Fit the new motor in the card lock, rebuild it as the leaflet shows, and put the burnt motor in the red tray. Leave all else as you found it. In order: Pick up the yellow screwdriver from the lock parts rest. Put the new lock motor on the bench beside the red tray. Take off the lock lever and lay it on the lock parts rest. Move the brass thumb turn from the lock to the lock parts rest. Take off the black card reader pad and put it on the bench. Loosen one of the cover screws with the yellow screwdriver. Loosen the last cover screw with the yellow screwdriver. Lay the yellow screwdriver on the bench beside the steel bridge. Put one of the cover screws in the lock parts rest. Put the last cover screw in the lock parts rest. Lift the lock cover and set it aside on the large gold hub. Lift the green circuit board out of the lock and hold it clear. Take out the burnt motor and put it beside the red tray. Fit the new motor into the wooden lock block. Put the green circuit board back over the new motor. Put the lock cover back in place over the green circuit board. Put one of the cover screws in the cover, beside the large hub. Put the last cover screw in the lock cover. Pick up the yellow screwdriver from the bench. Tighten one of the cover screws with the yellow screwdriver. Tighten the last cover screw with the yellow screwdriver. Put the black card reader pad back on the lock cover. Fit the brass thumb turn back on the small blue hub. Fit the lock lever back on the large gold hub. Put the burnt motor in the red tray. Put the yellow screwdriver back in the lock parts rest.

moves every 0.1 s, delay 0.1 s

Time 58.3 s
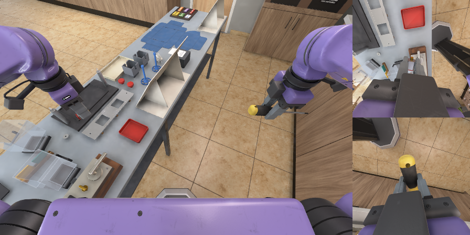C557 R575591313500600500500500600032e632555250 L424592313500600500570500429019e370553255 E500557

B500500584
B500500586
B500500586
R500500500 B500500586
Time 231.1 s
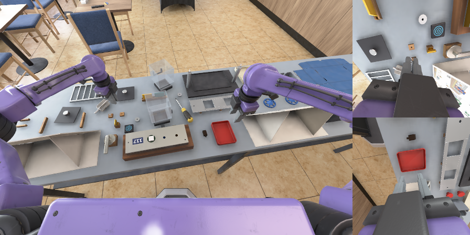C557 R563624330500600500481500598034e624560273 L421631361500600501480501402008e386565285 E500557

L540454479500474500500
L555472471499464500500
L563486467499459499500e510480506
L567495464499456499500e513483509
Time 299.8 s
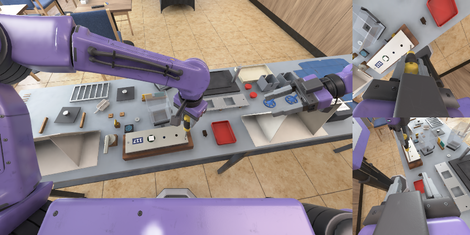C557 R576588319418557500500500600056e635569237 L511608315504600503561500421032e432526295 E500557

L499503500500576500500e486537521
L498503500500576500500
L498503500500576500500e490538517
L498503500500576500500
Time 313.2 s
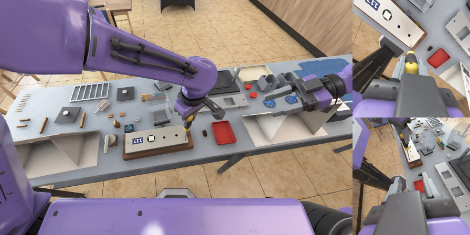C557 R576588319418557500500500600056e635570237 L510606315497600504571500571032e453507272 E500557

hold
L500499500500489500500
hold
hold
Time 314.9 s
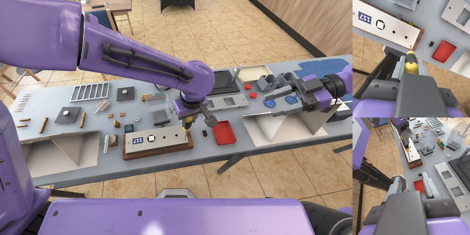C557 R576588319418557500500500600056e635570237 L511608315500600507598499520032e443513282 E500557

L500504500498573500500e468531532
L500504500498573500500e471533531
L500504500499573500500e474536529
L500504499499572500500e477537527
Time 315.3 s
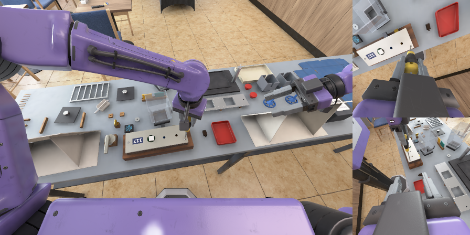C557 R576588319418557500500500600056e635570237 L511608315504600505582499443032e434522291 E500557

L500504499499572500500e481538525
L500504499499572500500e484538523
L499504499499573500500e487537520
L499504499500573500500e490537518
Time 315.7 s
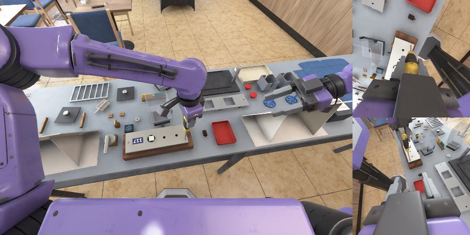C557 R576588319418557500500500600056e635570237 L511608315506600501517500402032e428533298 E500557

L499504499500573500500e493536516
L499504499500569500500e496533514
L499504499499550500500
L499504500499529499500
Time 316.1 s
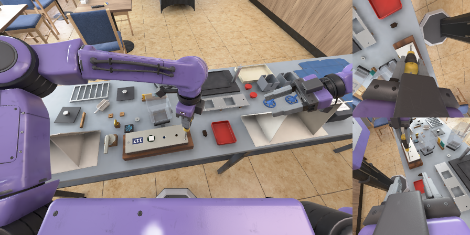C557 R576588319418557500500500600056e635570237 L511608314504600497443500418032e427542302 E500557

hold
hold
hold
hold
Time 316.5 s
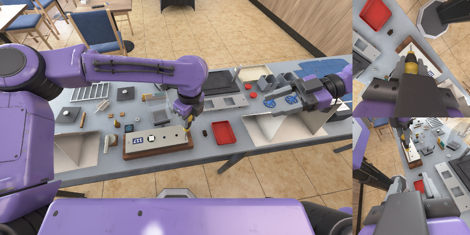C557 R576588319418557500500500600056e635570237 L511608315504600496431500428032e427544303 E500557

L500504499500513500500
L500504499500525500500
L500504499500535500500e501517506
L500504500499539500500e502521507
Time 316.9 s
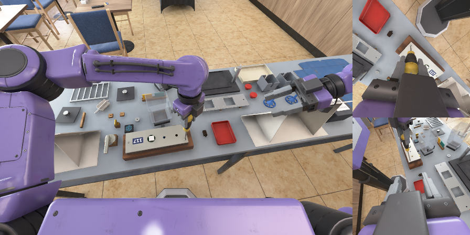C557 R576588319418557500500500600056e635570237 L511608314503600496421500439032e427546304 E500557

L500504500499540500500
L499504500499538500500
L499504499500528499500
L499504499500517499500
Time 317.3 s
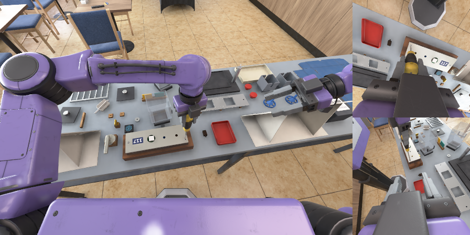C557 R576588319418557500500500600056e635570237 L511608314501600494403499475032e427550305 E500557

hold
hold
hold
hold
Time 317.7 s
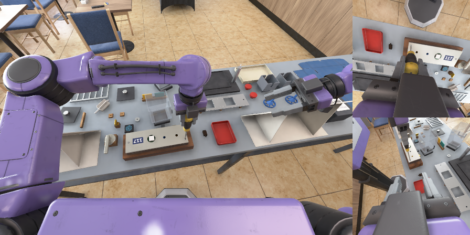C557 R576588319418557500500500600056e635570237 L511608314501600495401500484032e427551305 E500557

L501500500
L500496500
L500491500
L500486500
L499484500498496498500e496495498
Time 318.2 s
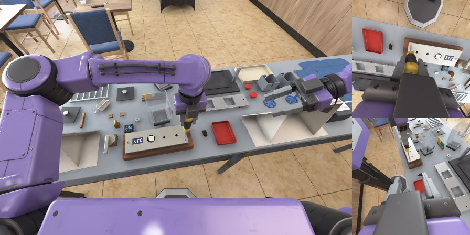C557 R576588318418557500500500600056e635569236 L510607314500600493401499484032e427550304 E500557

R498499498 L497484501498489496500e489496497
R491499498 L495485502495478492500e479500496
R480500501 L491489505491468490500e471502494
R463501504 L490489508489461488500e464503491
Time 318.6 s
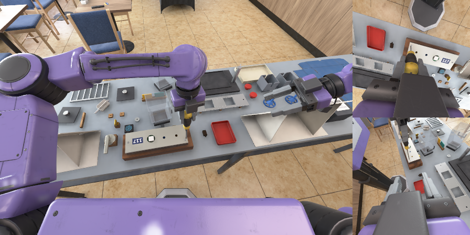C557 R575588319418557500500500600056e634570237 L510603315507599491404504471032e424549305 E500557

R448500506500500500505 L489488509487458486500e462503489
R437500505 L489487509487457486500e459504486
R431499504500500500497 L488485509487456486500e460504484
R429499504 L488485510487456486500
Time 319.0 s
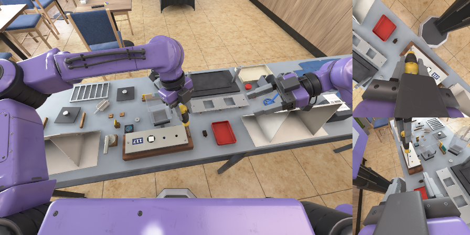C557 R559588320418558500500500600061e634568241 L507599317527595486429510430032e413550301 E500557

R428499505 L489485511487456486500
R427500506 L489486512488457486500
R427500506 L490487511489460487500
R430502504501500500500e483490548 L491489509490467489500e474502482
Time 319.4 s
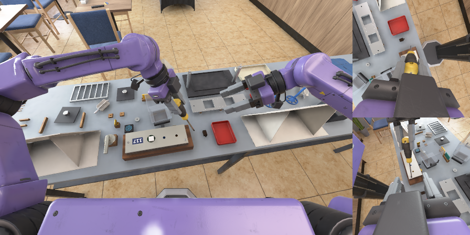C557 R533588322418558499500501600059e631564258 L503594321550587493478505403032e398550293 E500557

R436504503 L493491507493476492500e481503487
R444509502 L496495504495486495500
R452514502500500501500
R458519501
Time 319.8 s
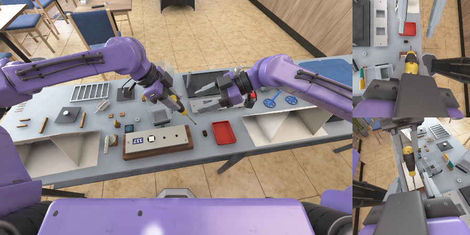C557 R516590323419558499499500600059e627562269 L501592323556583499498499400032e394551290 E500557

R463522500
R468521500 L500499500
R474518500
R483512500
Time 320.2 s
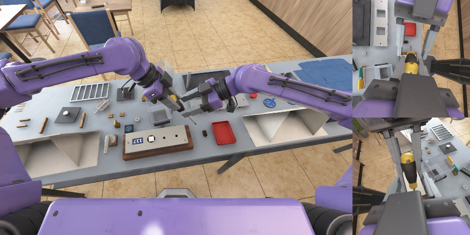C557 R503597323418558499499501600059e620561280 L501592323557582499499499400032e393551290 E500557

R492506500501500500460
R498502500501500500460
R500501499500500500460
R500500499500500500468
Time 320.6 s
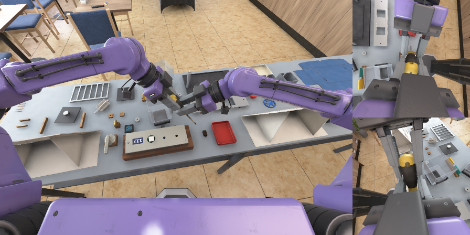C557 R501599323418558499499500600031e618561281 L501592323557582498499499400032e393551290 E500557

hold
hold
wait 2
Le499493497
Le501482494
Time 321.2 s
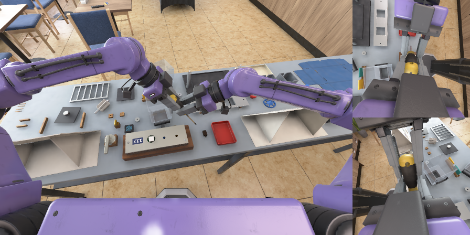C557 R501599323418558499499500600031e618561281 L501592323557582498499499400032e393551290 E500557

Le503471491
Le506464489
Le507462487
Le510461486
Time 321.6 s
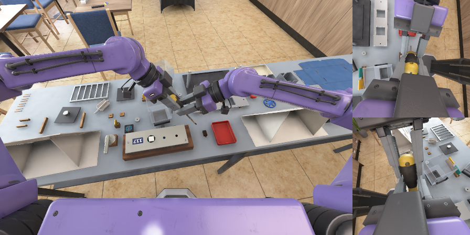C557 R501599323418557499499500600031e619561281 L501592323557582498499499400032e395541286 E500557

Le512462486
Le511469488
hold
hold
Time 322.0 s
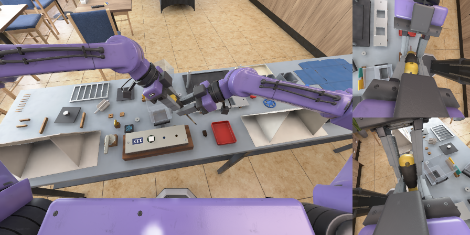C557 R501599323418557499499500600031e618561281 L501592323557582498499499400032e397533283 E500557

hold
hold
L500500500501499501526
L500499500501498501500
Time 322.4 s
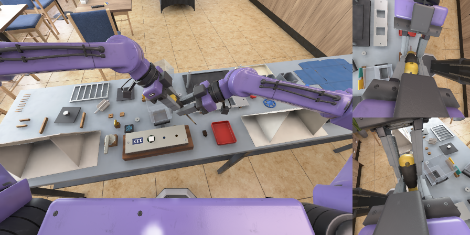C557 R501599323418557499499500600031e619561281 L501592323557582498499499400033e398531282 E500557

hold
L500499500501499501500
hold
L499499500
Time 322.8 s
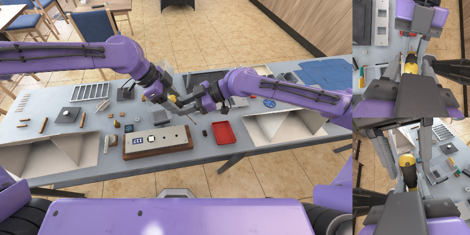C557 R501599323418558499499500600031e618561281 L501592323556583500501500400058e399529282 E500557

L495493500
R500500500 L489485499
L479475500501502501500
R501500499 L469473500502506502500
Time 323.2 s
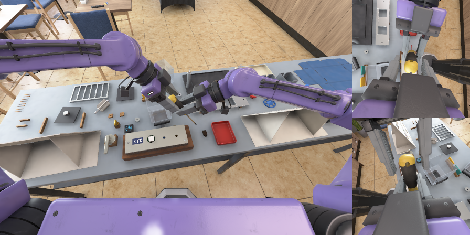C557 R501599323418558499499500600031e618561281 L499589323556583500501500400058e398529281 E500557

R508499498500500497500 L460493503504515505500
R517498497500500493500 L454519506507524508510
R533497496500500487500e510492484 L451542509508530511500
R547496495500500482500 L450552511510532512500
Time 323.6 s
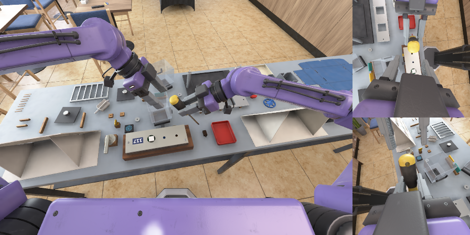C557 R506599322422562499499500600031e620560279 L485590325549587495480506402068e391534278 E500557

R559495493500500478500 L449557511510533513500
R567494491500500475500 L450557510510534513500
R570493490500500473500 L449557510510534513500e492525507
R572493490500500472500 L449557511510534513500e492525506
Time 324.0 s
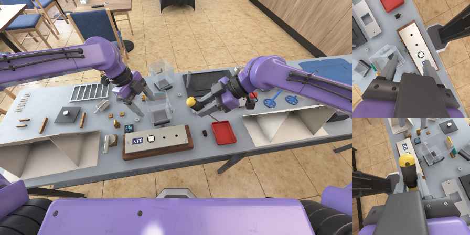C557 R525597320440580500499500600031e625556269 L469607328534593489445511417068e388541280 E500557

R572492491500500471500 L448558512511534513500e492525504
R573492491499500471500 L448558513511534513500e493523503
R573491491499500471500 L449558514511534513500e493523502
R574491491499500472500 L450557513511533513500e493523501
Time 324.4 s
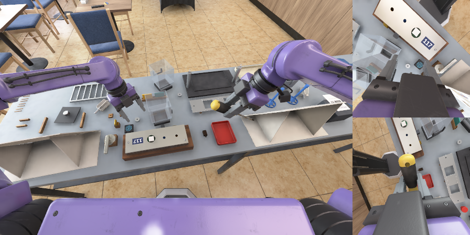C557 R548594317466594500500500600031e629555261 L452626332517598491417510445068e385549280 E500557

R570490492500499473500 L452558513510532512500e493526501
R565491493500499475500 L456558512509529511500
R552492494500500480500 L465559510508523509500
R538494496500500485500 L475557507506517507500
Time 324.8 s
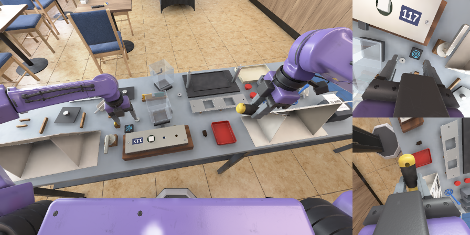C557 R569592315492600500499500600031e631555256 L438644336503600497403503475068e383557281 E500557

R523496497500500490500 L485548504504510504500
L493537502
L497523501
hold
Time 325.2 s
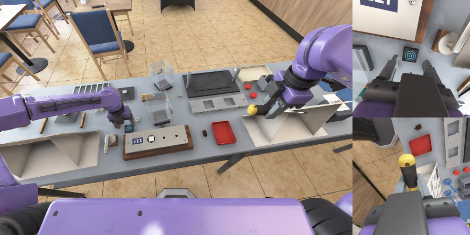C557 R575591314501600500499500600031e631555254 L434658337500600500401500483068e384562283 E500557

hold
hold
hold
L502505499
L504510499500501500500
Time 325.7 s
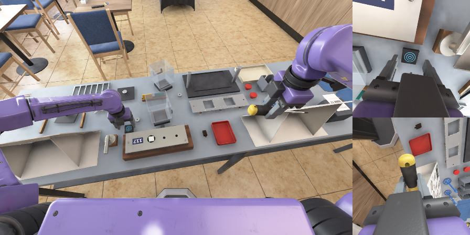C557 R575591314501600500499500600031e631555255 L434659337500600501401500484068e385562284 E500557

L504516499
L503518499e504510505
L501518500e503510504
L500516499e502511503
